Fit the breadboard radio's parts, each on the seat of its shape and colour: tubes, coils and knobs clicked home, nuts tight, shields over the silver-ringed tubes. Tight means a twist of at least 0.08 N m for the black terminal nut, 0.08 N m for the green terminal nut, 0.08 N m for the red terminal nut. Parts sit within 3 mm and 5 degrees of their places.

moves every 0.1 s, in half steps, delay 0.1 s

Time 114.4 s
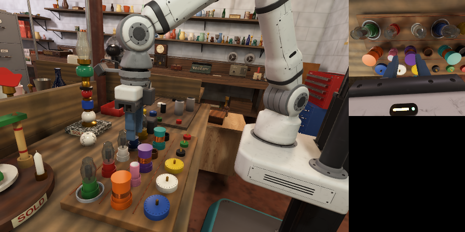C520 R477554354500600500516500599038e552448386

R481490607500488500500
R481494607501486502500
R481496607501486502500
R480496610502488499500
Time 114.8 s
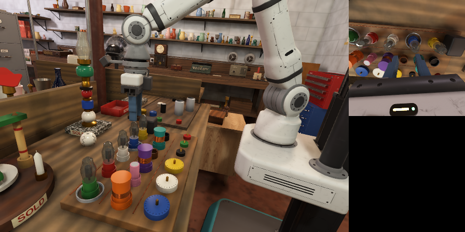C520 R473551377500600499506501600038e552446395

R480498610502488499500
R479502608501486502500
R481504607501486502500
R481506607500488500500
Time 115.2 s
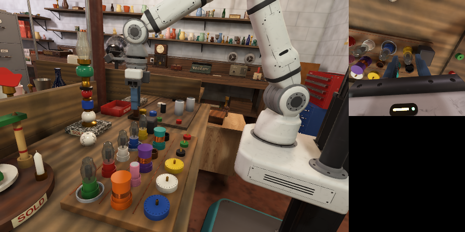C520 R468551401500600500497500600038e550447404

R481508607502488499500
R481512607502486499500
R480516606500486500500
R480520606501488502500
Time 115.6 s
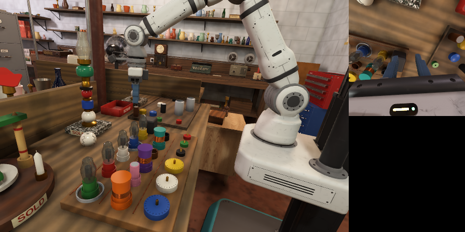C520 R464553424500600500487500599038e546450414

R480524606501488502500
R481530605501486502500
R482538597500486500500
R485542584502488499500
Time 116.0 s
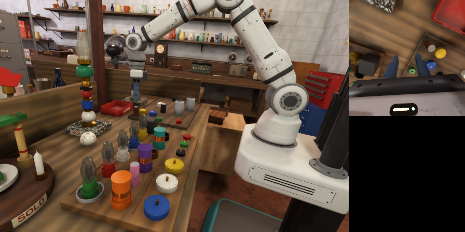C520 R460558446500600499477501597038e540456424

R487540564503492501500
R491532543501494502500
R496520524
R499508510
